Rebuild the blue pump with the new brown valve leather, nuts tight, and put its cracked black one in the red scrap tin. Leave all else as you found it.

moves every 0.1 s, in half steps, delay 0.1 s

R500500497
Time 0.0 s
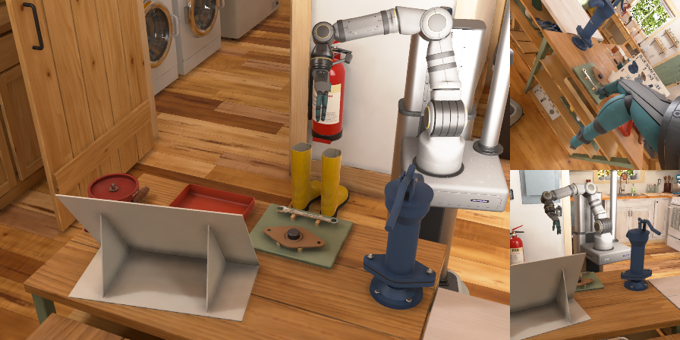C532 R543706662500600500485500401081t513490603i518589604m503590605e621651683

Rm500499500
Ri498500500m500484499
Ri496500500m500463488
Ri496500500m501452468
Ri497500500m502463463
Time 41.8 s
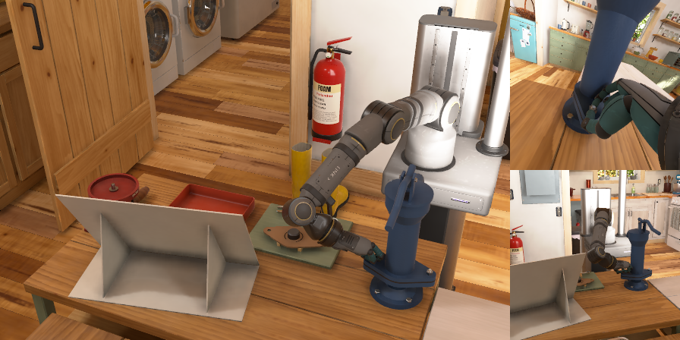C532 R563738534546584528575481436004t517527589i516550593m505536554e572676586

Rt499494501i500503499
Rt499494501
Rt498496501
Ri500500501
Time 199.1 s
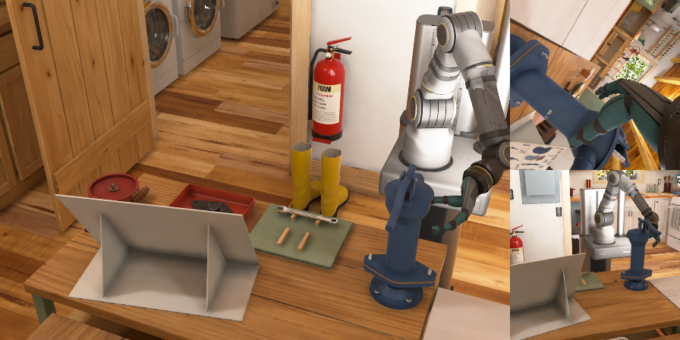C532 R591702527404528496508512401081t513489603i517589604m503590606e616629609

hold
Rm500497500
Ri499500500m500480498
Ri497500500m501456483
Ri496500500m502454467
Rm502468464
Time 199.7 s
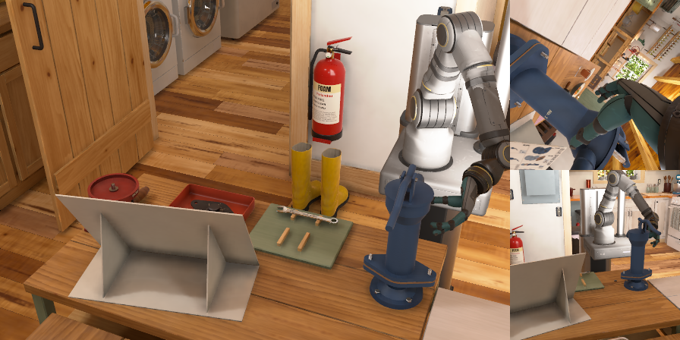C532 R591702527404528496508512401077t513490603i516589604m503569603e616629609

Ri498500500m501487475
hold
Rm500498494
Rt500501500i500499500m500500496
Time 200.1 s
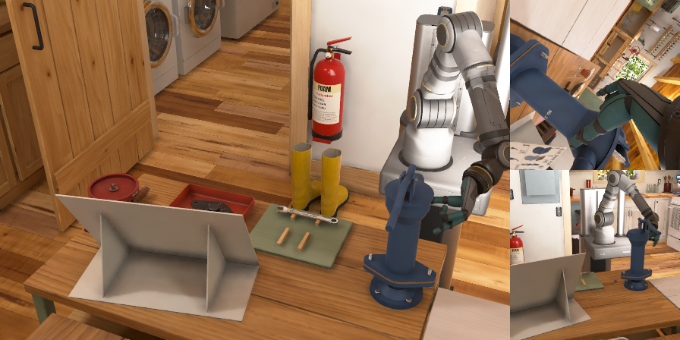C532 R591702527404528496508512401061t513490603i513589604m505537566e616629609

R507518507490510493500t500506501i500494501
R519544518476522482500t500509499i500489497
R531580531461540465500t500512495i500485490m500500499
R539608541448554450500t500513488i500487487
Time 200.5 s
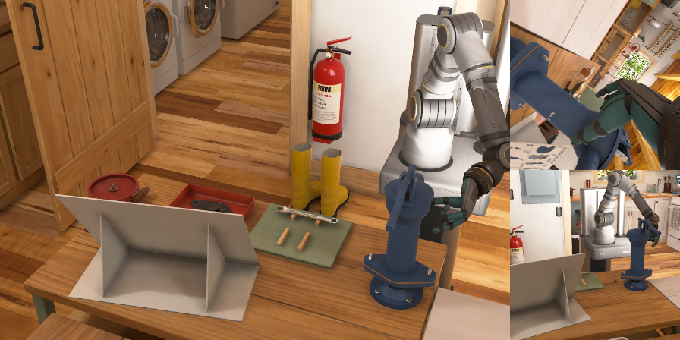C532 R592704528405531498504508400053t513495604i513582605m505537563e616630608

R537626545441564437500t500511488i500490490
R533634546440570427500t500511491i500490495
R522630546442572419500t501511496i501490499
R506622545447574412500t501510498i501492500
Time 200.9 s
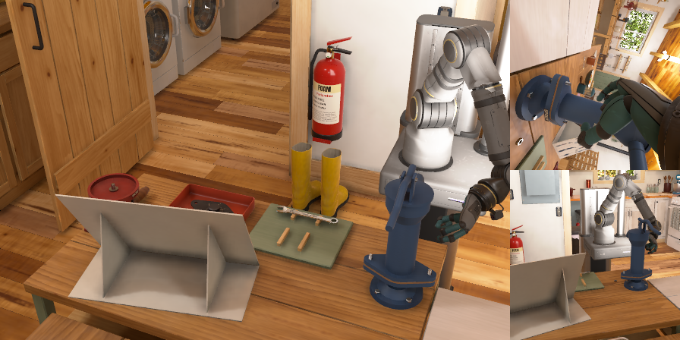C532 R598722535420559512473484405029t513510592i513566592m505537562e618635598

R492610543448574407500t500504499
R478598543451574407500t500505500i500496500
R471584536457570416500t499499500i500497499
R469572526464564428500t500496500i500499500
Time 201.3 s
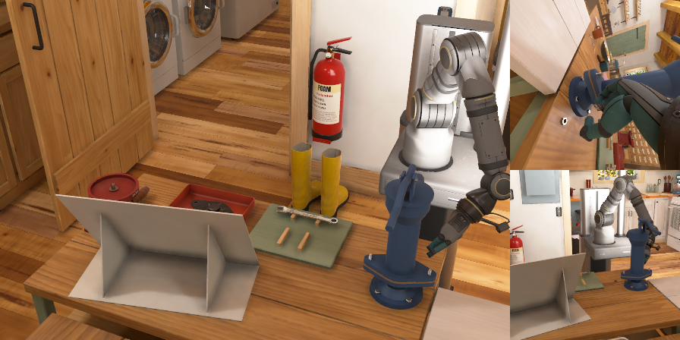C532 R599743542468594514428486432016t514519591i514558592m505537562e613637595

R476554516475548448500t500501500i500499500
R483534509485530469500t501504500
Rt501504500
R494506503497506494500t500502499i500497499
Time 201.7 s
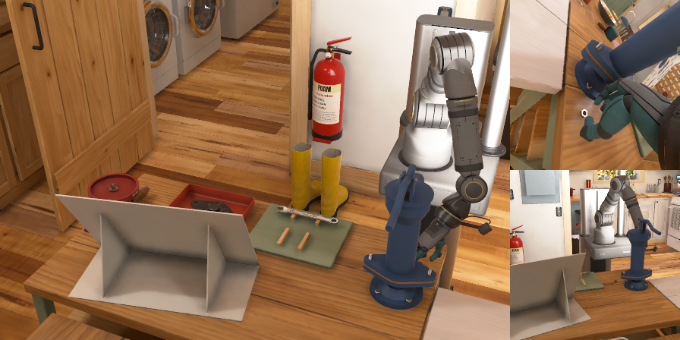C532 R597751544497600506412500452015t514519591i514557592m505537562e609637595

Rt501508497i502491496m500500498
R499500501t500502500i500501500m501500500
Rt500499501i500502501m500500501
Rt500498501i499505502
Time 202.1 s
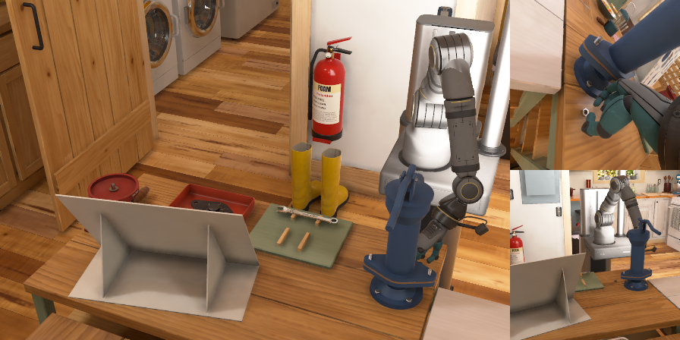C532 R596752545499600505411502455007t515525589i515552590m505537561e609637595

hold
hold
R499508499500492500500
R499518499501484499500
R500526500501480499500
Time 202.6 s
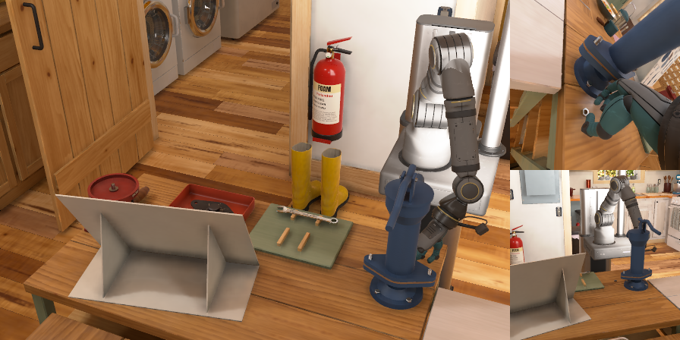C532 R597753545499600505411502453011t515523590i515556592m505537563e609638595

R499530501500482500500
R499526501
R499522501
hold
